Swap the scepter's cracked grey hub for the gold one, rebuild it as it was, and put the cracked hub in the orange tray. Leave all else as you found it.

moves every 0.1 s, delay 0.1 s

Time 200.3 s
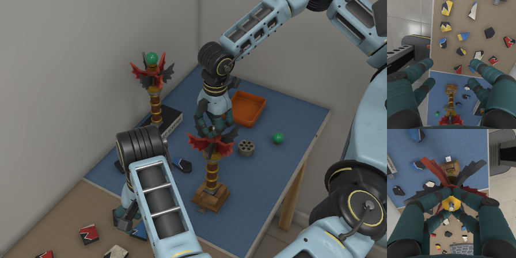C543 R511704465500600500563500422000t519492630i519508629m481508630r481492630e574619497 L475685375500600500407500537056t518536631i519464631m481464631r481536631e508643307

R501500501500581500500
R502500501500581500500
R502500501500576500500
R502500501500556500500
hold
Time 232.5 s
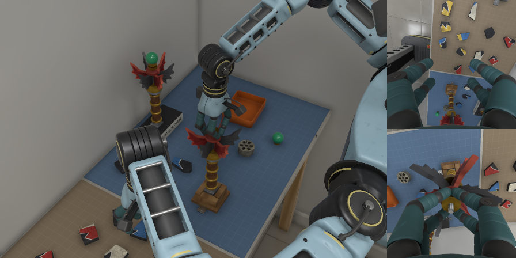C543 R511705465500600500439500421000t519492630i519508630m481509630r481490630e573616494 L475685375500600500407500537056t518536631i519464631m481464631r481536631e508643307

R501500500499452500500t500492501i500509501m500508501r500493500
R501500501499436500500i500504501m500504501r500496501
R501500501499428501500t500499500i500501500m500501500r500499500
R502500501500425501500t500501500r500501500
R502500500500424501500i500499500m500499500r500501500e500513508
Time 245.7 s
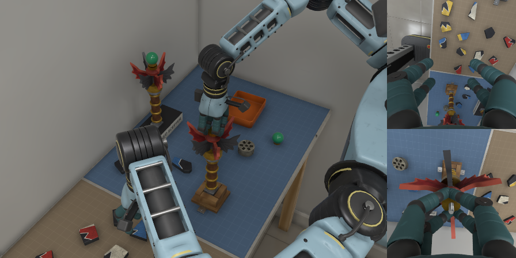C543 R510706465500600500460500408000t519494630i519500628m481507630r481498629e573619496 L475685375500600500407500537056t518536631i519464631m481464631r481536631e508643307

Rt499488501i500518502m500511500r500485502
Rt499487501i500520503m500513500r500483502
Rt500487502i500522504m500513501r500480503
Rt500493501i500523504m500510501r500479503
Rt500498500i500519503m500504500r500492501
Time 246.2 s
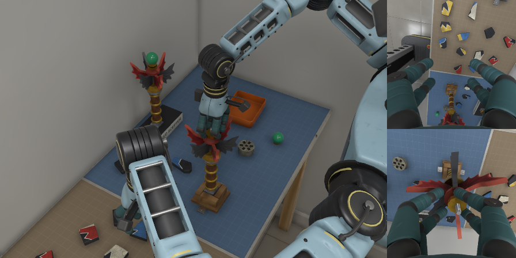C543 R511706465500600500460500408022t519479631i519516630m481523631r481480631e574619496 L475685375500600500407500537056t518536631i519464631m481464631r481536631e508643307

Rt500501500i500515502r500500501
Ri500502501m500498500r500503500
R502499500i500494500m500496500r500503500
Rt500501500i500492500
Ri500494499
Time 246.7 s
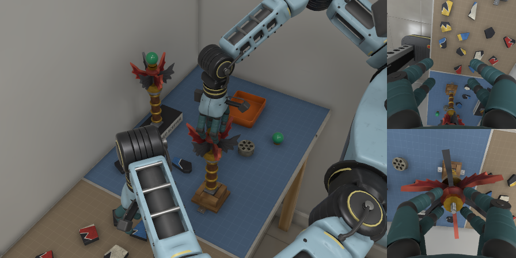C543 R510706465500600500459500409029t519479631i519525632m481522631r481479631e573619496 L475685375500600500407500537056t518536631i519464631m481464631r481536631e508643307

hold
hold
Ri500499500
hold
hold
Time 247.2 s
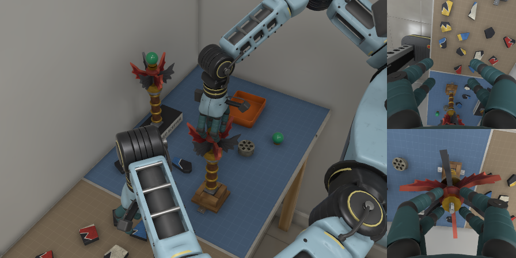C543 R511706465500600500459500409024t519480631i519520631m481520631r481480631e573619496 L475685375500600500407500537056t518536631i519464631m481464631r481536631e508643307

hold
hold
hold
R502492500t500493500i500506500m500506500r500494500
R502484500
R502472500t500495500
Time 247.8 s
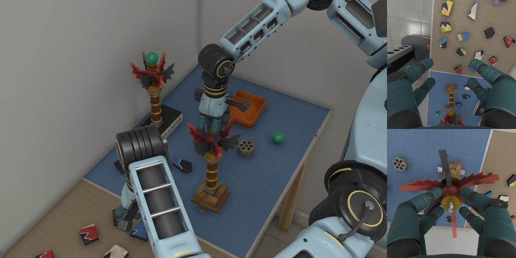C543 R511705465500600500459500409030t519477631i519522631m481523631r481477631e574619496 L475685375500600500407500537056t518536631i519464631m481464631r481536631e508643307

R504464503i500503500
R518468518
R534477534
R547486547
R554492553500499500500
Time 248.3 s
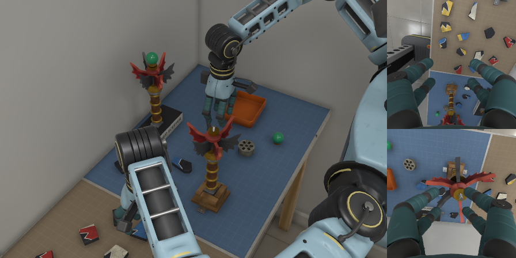C543 R516694471499600500459500409037t519474631i519526631m481526631r481474631e581614499 L475685375500600500407500537056t518536631i519464631m481464631r481536631e508643307

R555501554e561518542
R555511552500499499500e560536544
R550526549500499499500e555547540
R546539546e550553533
R541551541e544554525
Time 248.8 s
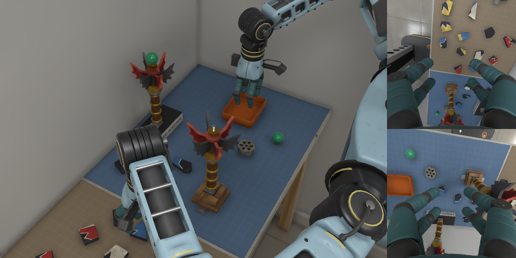C543 R536697491499600499461499408037t519474631i519526631m481526631r481474631e605621516 L475685375500600500407500537056t518536631i519464631m481464631r481536631e508643307

R538557537e539553518
R537560535e535547511
R536561534501499499500e535542507
R536562534e533536503
R536562534
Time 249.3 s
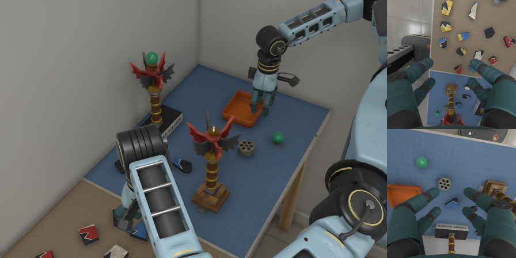C543 R551719505500600499461499408037t519474631i519527631m481526631r481474631e621641523 L475685375500600500407500537056t518536631i519464631m481464631r481536631e508643307

R535562534
R535561534
R535561534
R535559533501499500500e513519497
R530551529e509519497
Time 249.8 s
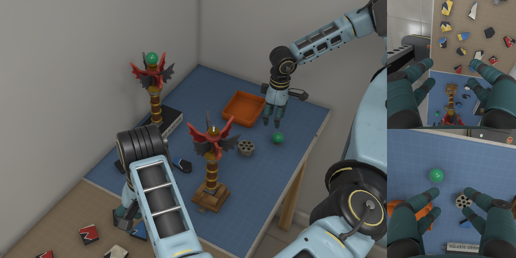C543 R565746520500600499462500407037t519474631i519527631m481526631r481474631e631652522 L475685375500600500407500537056t518536631i519464631m481464631r481536631e508643307

R525541523e506515498
R516526515e501508499
R509514507
hold
hold
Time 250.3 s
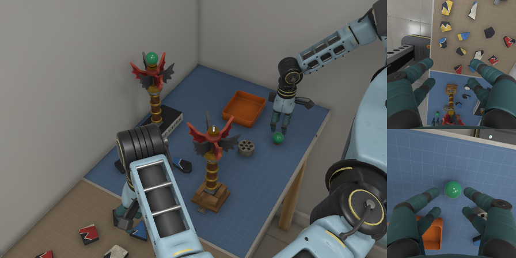C543 R572757526500600500463500407037t519474631i519527631m481526631r481474631e633656522 L475684375500600500407500537056t518536631i519464631m481464631r481536631e508643307

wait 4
R500499499
hold
hold
R499509498
R499518497
R499524497
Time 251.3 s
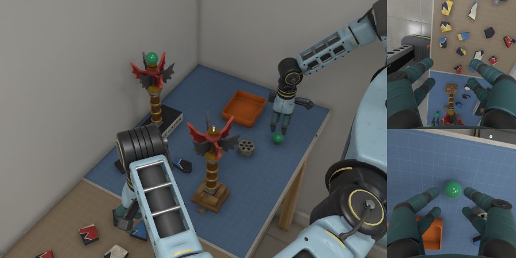C543 R571757526500600500463500407037t519474631i519527631m481526631r481474631e632656522 L475685375500600500407500537056t518536631i519464631m481464631r481536631e508643307

R500526498
R500525499
R501522499
R501516499
hold
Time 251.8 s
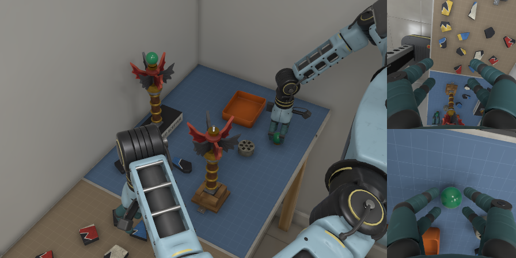C543 R571767525500600500463500407037t519474631i519527631m481526631r481474631e626659522 L475685375500600500407500537056t518536631i519464631m481464631r481536631e508643307

hold
hold
hold
Rt500507500i500494500m500494500r500506500
Rt500513500i500488500m500488500r500512500
Ri500488500m500488500r500512500
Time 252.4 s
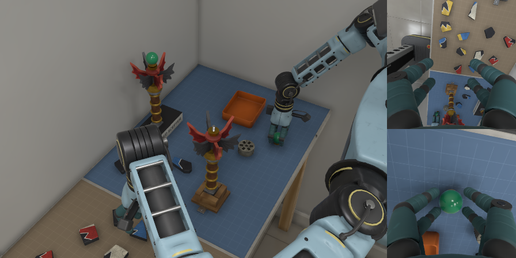C543 R571769525500600500463500407035t519475631i519526631m481525631r481475631e625660522 L475685375500600500407500537056t518536631i519464631m481464631r481536631e508643307

Rt500504498i500494498m500494498r500506498
Rt500510495i500484493m500482493r500517493
Rt500518490i500472485m500471484r500528485
R501497500t500521490i500469483m500468482r500532482
R501485500i500471484r500530483
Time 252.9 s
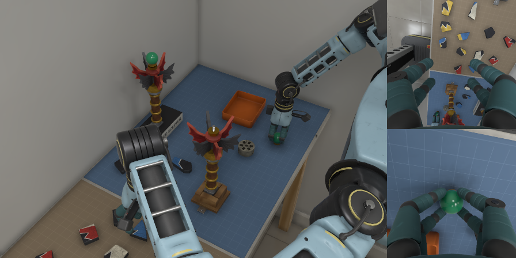C543 R571769525500600500463500407014t519485630i519515630m481516630r481484630e625660522 L475685375500600500407500537056t518536631i519464631m481464631r481536631e508643307

R500470499t499516492i500472484
R495454493500497500500
R488443486500493500500
R480438478500489500500
R474437472500487500500e500483502
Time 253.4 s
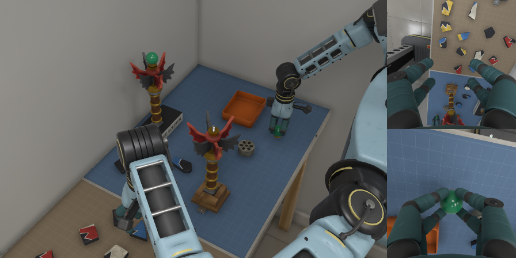C543 R570758524500600500465500406007t520490628i519513629m481515630r481484630e631657522 L476685375500600500407500537056t518536631i519464631m481464631r481536631e508643307

R470437468500485500500
R468438467500484500500
R469438466499484499500
R469439466499484499500
R469438465499484500500
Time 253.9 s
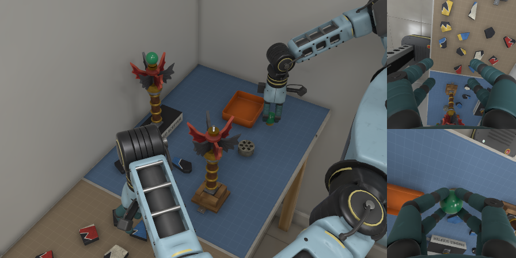C543 R557731511500600500485500401007t520490628i519513629m481515630r481484630e627649523 L475685375500600500407500537056t518536631i519464631m481464631r481536631e508643307

R468438466500484500500
R468438465500484500500
R468439465500484500500e461476497
R468440465500484500500e461474495
R467442464499483500500e456473491
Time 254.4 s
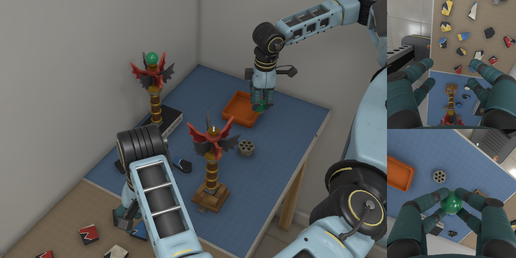C543 R545710500500600501505501400007t520490628i519513629m481515630r481484630e617644523 L475685375500600500407500537056t518536631i519464631m481464631r481536631e508643307

R464448461499483500500e453475488
R459456457499483500500e446477483
R454468453500483500500e440481477
R450479449500483500500e436486471
R449488448500484500500e438491467
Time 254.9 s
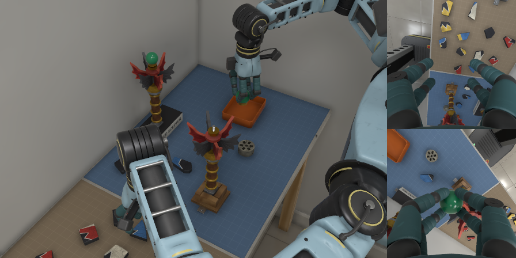C543 R530690485500600500527500404007t520490628i519513629m481515630r481484630e598634518 L475685375500600500407500537056t518536631i519464631m481464631r481536631e508643307

R449493448499485501500
R455496454499487501500
R464498463499489501500
R478499476
R489500488500496502500
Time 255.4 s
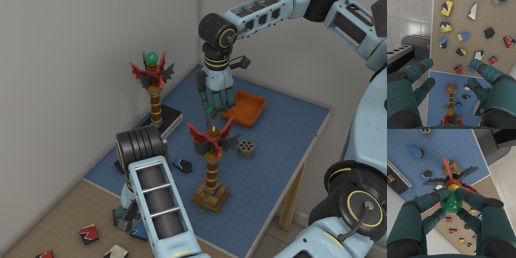C543 R509687465501600500547499412007t520490628i519513629m481515630r481484630e574631503 L475685375500600500407500537056t518536631i519464631m481464631r481536631e508643307

hold
hold
hold
hold
hold
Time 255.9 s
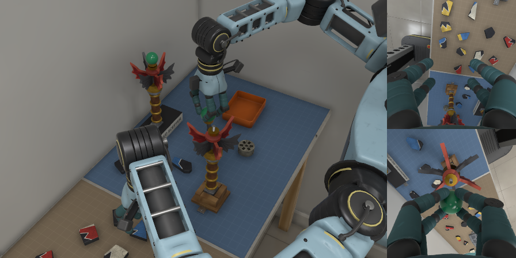C543 R507687463500600500549500413007t520490628i519513629m481515630r481484630e573631503 L475685375500600500407500537056t518536631i519464631m481464631r481536631e508643307

hold
R503500502
hold
hold
hold
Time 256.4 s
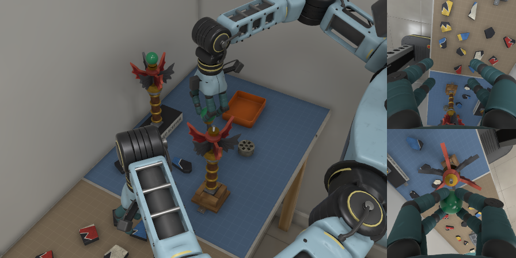C543 R507687463500600500549500413007t520490628i519513629m481515630r481484630e573632503 L475685375500600500407500537056t518536631i519464631m481464631r481536631e508643307

hold
R508505504
R514511508
R515516508
R511518506
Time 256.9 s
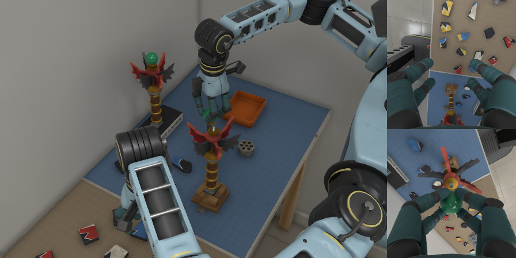C543 R509689464500600500549500413007t520490628i519513629m481515630r481484630e574632504 L475685375500600500407500537056t518536631i519464631m481464631r481536631e508643307

R506517503
R503514501
R502509500
R502505500
hold
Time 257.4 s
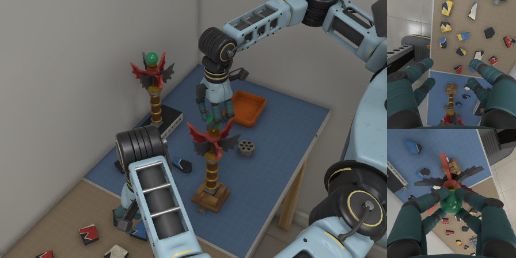C543 R511695465500600500549500413007t520490628i519513629m481515630r481484630e576635506 L475685375500600500407500537056t518536631i519464631m481464631r481536631e508643307

hold
hold
hold
R501502500
R501504500
R502506500
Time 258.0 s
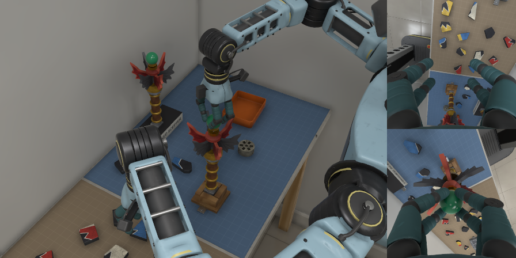C543 R511695465500600500549500413007t520490628i519513629m481515630r481484630e576635506 L475685375500600500407500537056t518536631i519464631m481464631r481536631e508643307

R502507501
R502509501
R501512501
R501514501
R501515501
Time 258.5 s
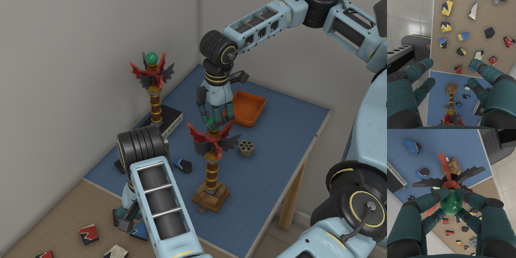C543 R511696465499600500549501413007t520490627i519512629m481515630r481484630e576636506 L476685375500600500407500537056t518536631i519464631m481464631r481536631e508643307

R502514502
R501512502
R501508502
R501504502
R501500502
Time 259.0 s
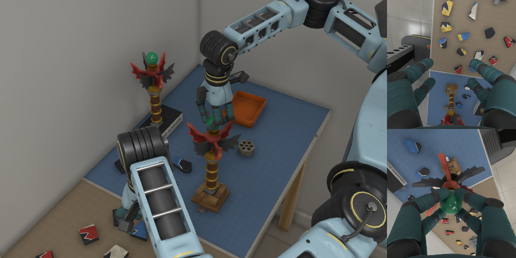C543 R511696465499600500549501413006t520490627i519512629m481514629r481484630e576636506 L476685375500600500407500537056t518536631i519464631m481464631r481536631e508643307

R502497501
R502496501
hold
hold
hold
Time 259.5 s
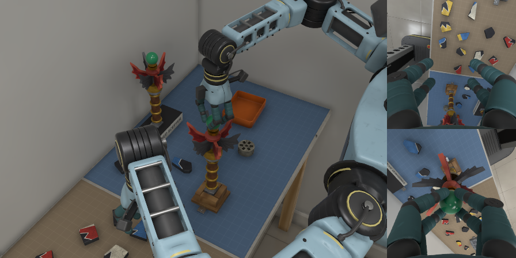C543 R511696465500600500549500413006t520490627i519512629m481514629r481484630e576636507 L475685375500600500407500537056t518536631i519464631m481464631r481536631e508643307

hold
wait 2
R502500500
R502501500
R502502500
hold
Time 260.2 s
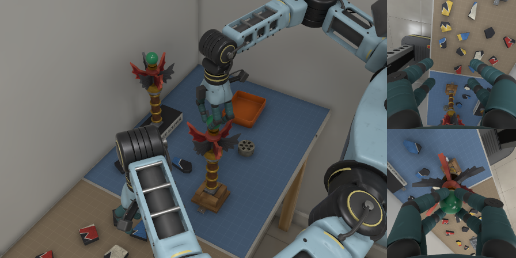C543 R511696465499600500549500413006t520490627i519512629m481514629r481484630e576635507 L475685375500600500407500537056t518536631i519464631m481464631r481536631e508643307

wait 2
Rt499511495i500478488m500475487r500527486
Rt499497500i500495497m500492496r500509495
R502499501t499481503i500516502m500514501r500488501
Rt499475503i500524502m500522501r500481501
Rt499475502i500526502m500524501r500479501
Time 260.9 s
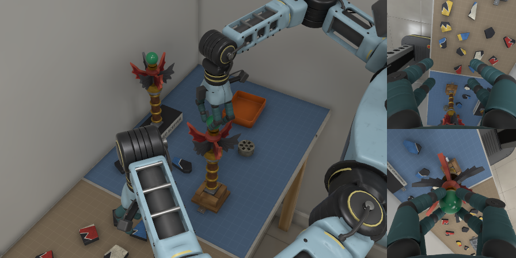C543 R511696465500600500549500413022t519480629i519518629m481519630r481480630e576635506 L475685375500600500407500537056t518536631i519464631m481464631r481536631e508643307

R501498500t499488501i500517501m500515501r500486501
R501492500t500497500i500506500m500506500r500495500
R501484500m500500501
R502473500i500499500m500499500
R504466503500501500500t500501500
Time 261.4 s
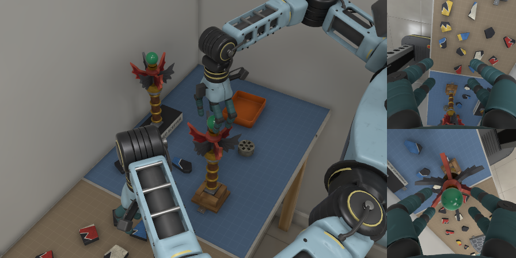C543 R511692465500600500549500413058t519463631i519537631m481537631r481464631e576634506 L475685375500600500407500537056t518536631i519464631m481464631r481536631e508643307

R514469520500504500500
R525477539500507500500
R535486554500510500500e545496528
R539492561500511499500
R540501562500512499500
